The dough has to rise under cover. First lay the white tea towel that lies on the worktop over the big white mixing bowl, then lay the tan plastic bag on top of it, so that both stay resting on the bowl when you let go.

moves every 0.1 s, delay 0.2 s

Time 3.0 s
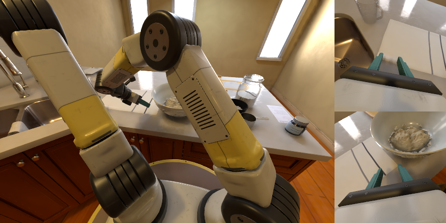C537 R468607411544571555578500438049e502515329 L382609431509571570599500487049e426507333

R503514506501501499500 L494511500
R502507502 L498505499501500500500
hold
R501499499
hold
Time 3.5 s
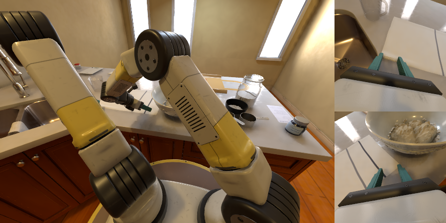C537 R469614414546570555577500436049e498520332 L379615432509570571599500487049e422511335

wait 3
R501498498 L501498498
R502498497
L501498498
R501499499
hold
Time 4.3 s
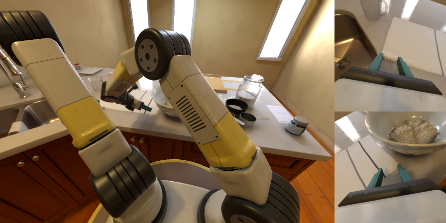C537 R470614413546570555577500436049e499519331 L379614431509570571599500487049e422511335

L501499500
R503501502 L502501503
R505504506 L503503507
R509507511e503507511 L504506515
R511509514e504509513 L505509520
R511512515 L506512520
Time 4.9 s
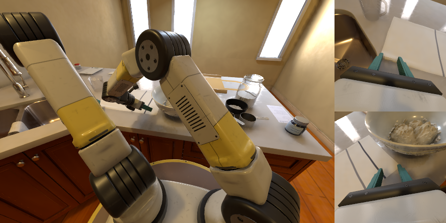C537 R471615416546570555577500436049e499521334 L379616434509570571599500487049e421513337

R509513513501499500500 L503511517
R508512509 L502512511
R506512504 L503511507
R503509502 L502508503
R502505501 L501505501
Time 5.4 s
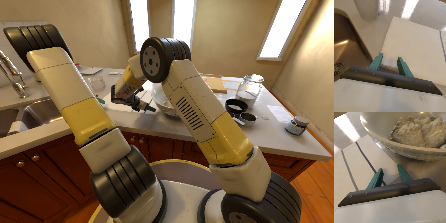C537 R476622423546569556577500437049e500525338 L381623443509570571599500487049e419519343

hold
hold
hold
R501500498 L501500499
R501502498 L501501499
R501503499 L501503499
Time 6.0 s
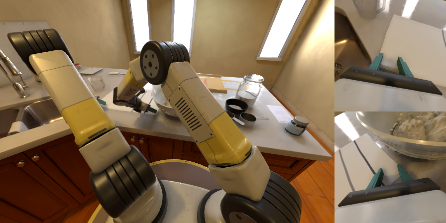C537 R476625424546569556578500437049e499525338 L381625444509570571599500487049e419520344

R500505499 L501504499
hold
hold
hold
hold
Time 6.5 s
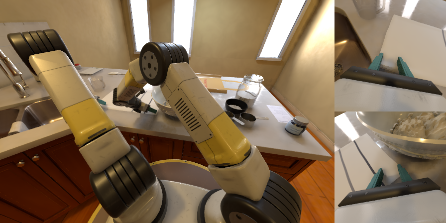C537 R476625424546569556578500437049e499526339 L381625445509569572599501487049e418520344

R500505499500500501490 L501504499500500499490
R499505499500500501490 L503504498500500499490
R497504499499500501490 L505504498499500499490
R496504499499500501490 L506504498
R497504500500500501490 L507504497499500499490
R496504500500499502490 L508504497499500499490
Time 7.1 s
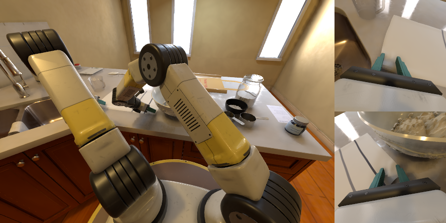C537 R475625424547569556577499436039e498527339 L382625445509569572599500487039e418520344

R496504499500499502490 L507504497499500500490
R496504499500500501490 L507504497499500499490
R496504499499500501490 L507505497499500499490
R496504499499500501490 L507505497499500499490
R497505500500500501493 L507505497499501499495
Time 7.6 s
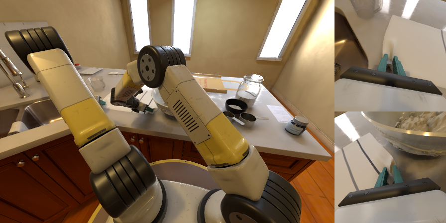C537 R473625425546569556577500437014e497528339 L384625444509569572599500488011e419519343

R498504499500500501495 L505505497499501499495
L503505497499500500500
hold
hold
hold
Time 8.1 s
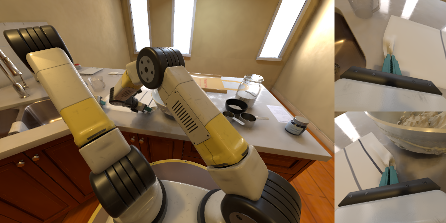C537 R472625425546569556577501436003e496529339 L386625444509569572599501487004e419518343

R501500496499499500500 L501500495
R500495493 L500495492
R499484488499499501500 L498484488498500499500
R498473484498498501500 L497473484
R497465480498497501500 L497465480498500500500
R497462479498497501500 L496462478
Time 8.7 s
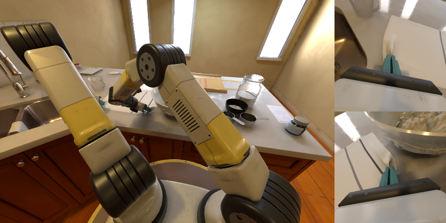C537 R471621421544570556578500438003e499523335 L385621440510570571599499487003e422514339

R498460477498497501500 L498460478498501500500
R501459477498497501500 L500459477497501500500
R505457477498496501500 L504457476497500500500
R509457476498495502500 L508456476497500501500
R512456475497494502500 L512455476497501501500
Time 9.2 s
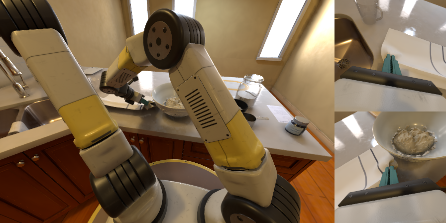C537 R470602411540572556582500443003e506511327 L384602430510572568599499487003e429504331

R515455475497494501500 L514454475497501500500
R515454475497494501500 L515454475497501500500
R516454475497494501500 L515454475497501500500
R518456476497494501500 L517456475496501501500
R521460477497494501500 L520458476496501501500
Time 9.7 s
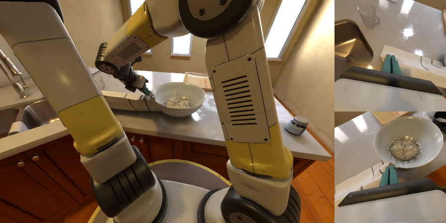C537 R476578398531576557588500453003e523495313 L390578417510576564599499486003e442493316

R527466477497495501500 L527464477497501500500
R534471477497495501500 L534470478498501500500
R541477479498495501500 L541476479498501500500
R546481479498495501500 L545480479498502501500
R547484479498495500500 L547483480498502501500
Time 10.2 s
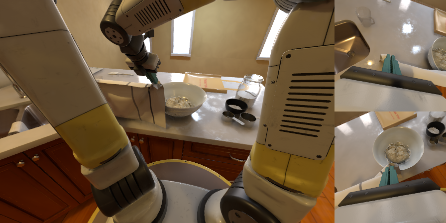C537 R491556385521580556593500464003e547485292 L404556404510580559599499485003e456486295

R548484480498496500500 L548483480498501500500
R548485481498496500500 L548483480498501500500
R549485481498495500500 L549484481498502500500
R549486484498496500500 L549485485498502500500
R548488489498497500500 L549487490
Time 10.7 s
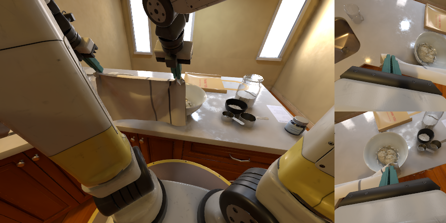C537 R516548375515582555596500473003e566485270 L430547393510582556599499483003e467485277

R548490496499497500500 L549490496499501500500
R548492500499497500500 L548492500e512502492
R543494503 L544493503500502500500e510501496
R536495504500499499500 L537495504
R526497503 L526497504500501500500
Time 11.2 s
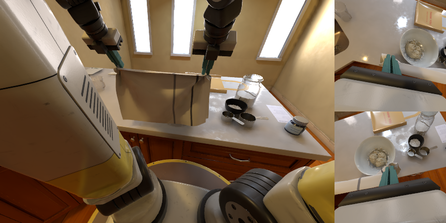C537 R542543373510584554598501480003e574489257 L455542390511583554598499482003e474487269

R516498501 L516498502
R508498500 L508498501
hold
hold
hold
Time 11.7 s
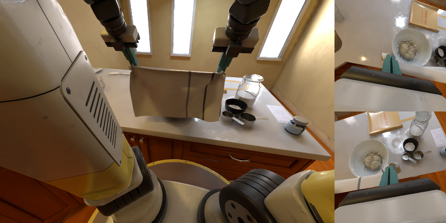C537 R552542374510583554598500480003e575490255 L466541392511583554598499480003e474487269

hold
hold
hold
hold
R501502503 L500502504
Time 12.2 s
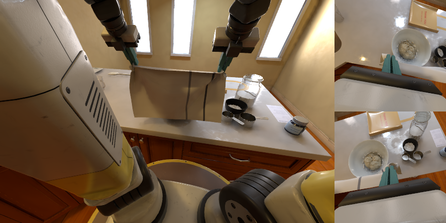C537 R552542374511583554598500480003e575490255 L466541392512583554598499480003e474487269

R502505509 L502506510501500500500
R504510519501500499500 L504510519
R505514527502500499500 L506514527502500500500
R507518534503499499500 L508519536503500500500
R508520540503499499500 L509522541503500500500
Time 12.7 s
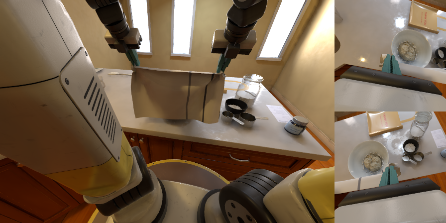C537 R553545381511583555598500480003e572488261 L467544399512583555598499480003e471485276

R509522542503500500500 L510523543503500500500
R509523543503500500500 L510523543503500500500
R509522541503500499500 L511522541504500500500
R509522539503500499500 L510522540
R508522536503500499500 L509522537503500500500
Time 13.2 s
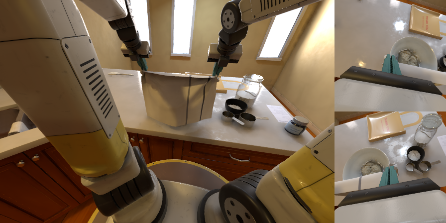C537 R558557403511581558598500481003e565485280 L472557421512580558598500480003e462485297

R508523534503500500500 L508523534
R507523531 L508523530502501500500
R507523530502500500500 L507523528502500499500
R507523529502500499500 L507523528502500499500
R507523528 L507523528502500500500
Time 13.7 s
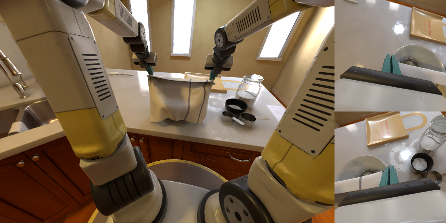C537 R562570422512578561598500481003e559487299 L477570441513578561598500480003e454490318

R507524528502500500500 L507523528
R507523527 L507522527
R506520524 L506519524501500500500
R504516520 L505516519
R503511513 L503511513502500500500
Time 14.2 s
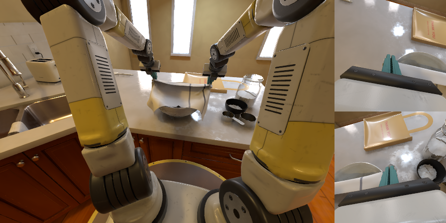C537 R565583438513577562598500480003e557493316 L481583457513577562598500480003e453497336

R502506507 L502506508
R502502503501500500500 L501502503
hold
hold
hold
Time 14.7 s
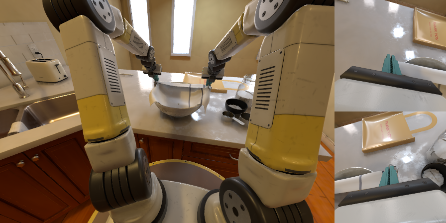C537 R566588443513577563598500481003e556495321 L482588462513576563598500480003e453499341

hold
hold
L499499499
hold
hold
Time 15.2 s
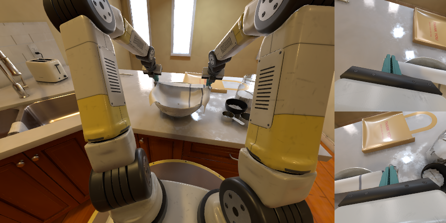C537 R566588443513577563598500481003e556495321 L482588462513576563598500480003e453499341

hold
hold
hold
hold
hold
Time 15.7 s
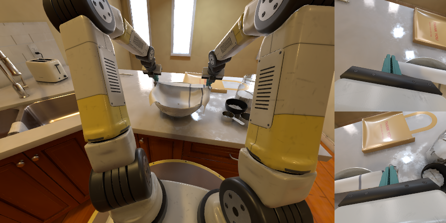C537 R566588443513577563598500481003e556495321 L482588462513576563598500480003e453499341

hold
hold
hold
hold
hold
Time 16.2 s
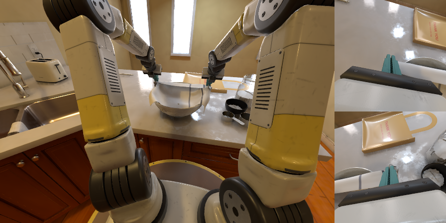C537 R566588443513577563598500481003e556495321 L482588462513576563598500480003e453499341

hold
hold
hold
hold
hold
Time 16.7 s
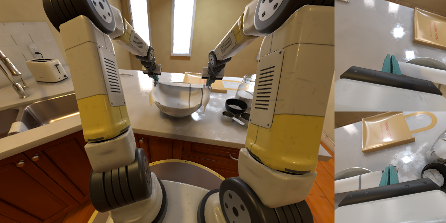C537 R566588443513577563598500481003e556495321 L482588462513576563598500480003e453499341

hold
hold
hold
hold
hold
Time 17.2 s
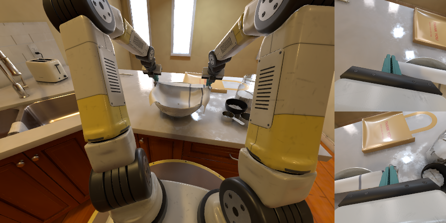C537 R566588443513577563598500481003e556495321 L482588462513576563598500480003e453499341

hold
hold
hold
hold
hold
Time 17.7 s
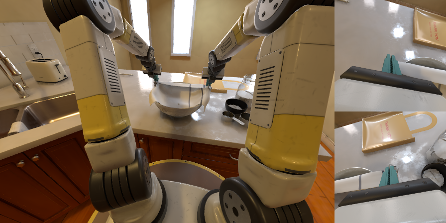C537 R566588443513577563598500481003e556495321 L482588462513576563598500480003e453499341

hold
hold
hold
hold
hold
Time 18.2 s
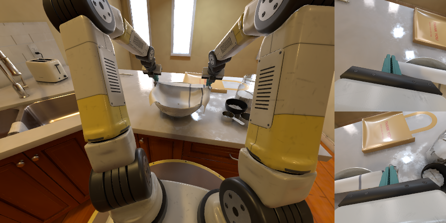C537 R566588443513577563598500481003e556495321 L482588462513576563598500480003e453499341

hold
hold
hold
hold
hold
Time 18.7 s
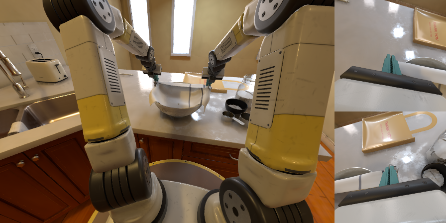C537 R566588443513577563598500481003e556495321 L482588462513576563598500480003e453499341

R500499499500500500527 L500499498500500500527
hold
L500499499
hold
hold
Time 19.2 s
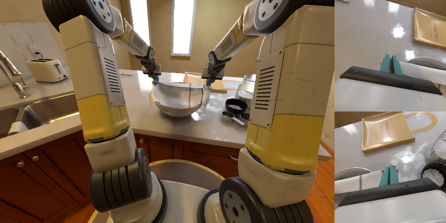C537 R566588444513577563598500481011e556495321 L482588462513576563598500480020e453499340

hold
R500499498501500500504
R501496500 L500495497
R502491503500500500509 L500489494500500500505
R504487509 L499481489
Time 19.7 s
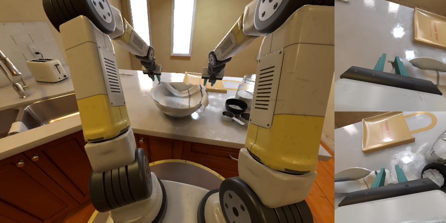C537 R566588443513576563598500480034e556495321 L481588462513576563598500480030e453499340

R506486516500500500506 L497474485500500500509
R509490525501499499500 L494470480499502501500
R512495533502499499503 L493470476498504502508
R514501538502500500500 L489474472496507502500
R514505541503500500504 L486479467494510503500
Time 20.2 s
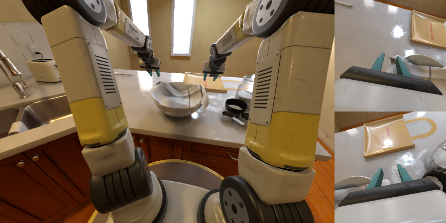C537 R570582453513576564598499481052e558498325 L480575455514577562598501478040e452495332

R514506541 L483482464492513504500
R514506541503499500503 L482484462491515505500
R513506541503499500500 L481485461491515505500
R514506541503499499500 L481485460491515505500
R512509537 L481485460492515505500
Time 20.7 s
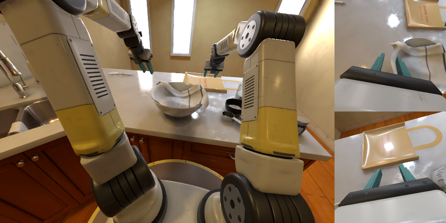C537 R578586478512574566598500482059e564515347 L470564435520586547589504455040e451490315

R510514531502499500500 L480485461491514505500
R507519523 L480485460491514505500
R505524516502500500503 L480485461491515505500
R503526511 L481486462492514504500
R502524508 L482488466492512504500
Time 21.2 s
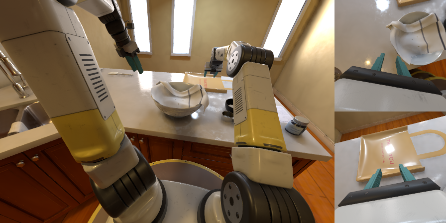C537 R582593493512573568599500483059e566531359 L461557416522593530575504434040e454487308

R501518505 L487490474494509503500
R501511502 L491494483496506502500
R501505500 L495497491
L498499496499501501500
hold
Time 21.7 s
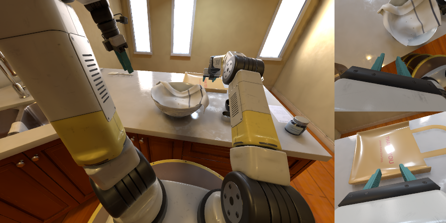C537 R583604497512572568599500483062e566540364 L454552403521596517563500422040e456486304

hold
hold
hold
R501504501
R503510505
R506519510501499500500
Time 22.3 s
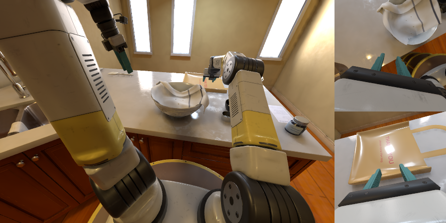C537 R583604498512572569599500483062e567541364 L454552403520597516562500422040e456486304

R508524513
R508526512501500500500
R505525509
R503523504
R502520501
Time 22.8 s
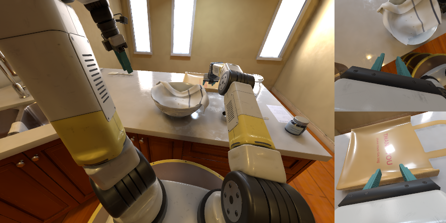C537 R587617504511571569599500484062e568558370 L454552403520597516562500422040e456486304

R501514499
R500510498501500500500
hold
hold
R500499497
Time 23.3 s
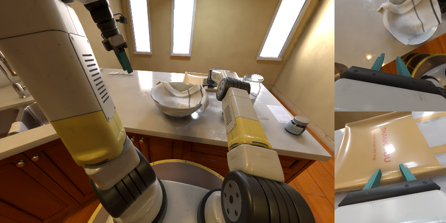C537 R587625505512571570599500484062e568563371 L454552402520597516562500422040e456486304

hold
R500499498500500500497
hold
hold
hold
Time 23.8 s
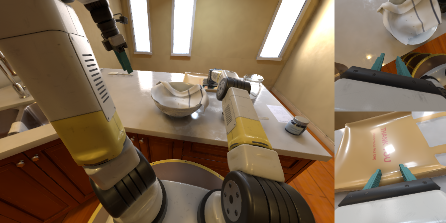C537 R587625505512571570599500484062e568562371 L454552403520597516562500422040e456486304

hold
hold
R499499497
hold
hold
R500499498501500500503
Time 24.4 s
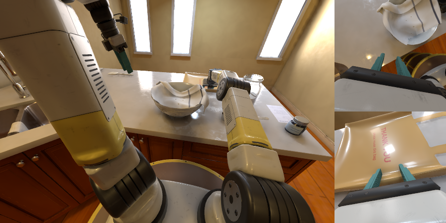C537 R587625505512571570599500484059e568562371 L454552403520597516562500422040e456486304

hold
hold
hold
R501499498500500500497
hold
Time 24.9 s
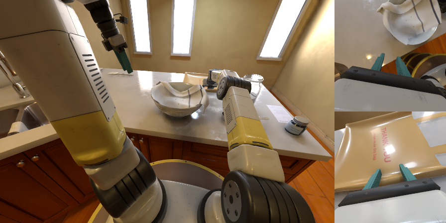C537 R587625505512570570599500484062e568561370 L454552403520597516562500422040e456486304

hold
hold
hold
R499500498
R500502498
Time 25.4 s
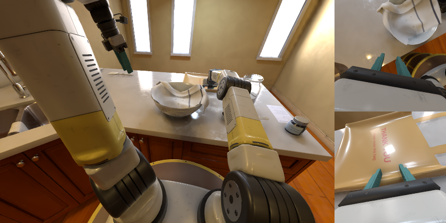C537 R587625505512570570599500484059e568561370 L454552403520597516562500422040e456486304

R500504498
R500506497
R500508497499500500503
L501499499
R500509497
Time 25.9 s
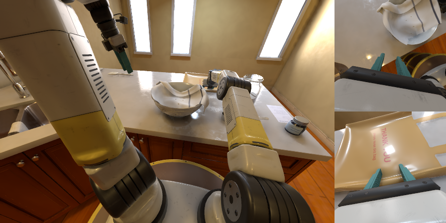C537 R587625505512570571599500484059e568562371 L454552403520597516562500422040e456486304

hold
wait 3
R499509497499500500490
R499508496
R499508496498500500490
R499508496
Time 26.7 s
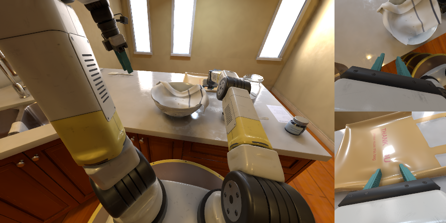C537 R587625505512569571599500483061e568561371 L454552403520597516562500422040e456486305

R499508495
R500508495499500500490
R500508494499500500490
R500508494498500500490
R500507495498500500490
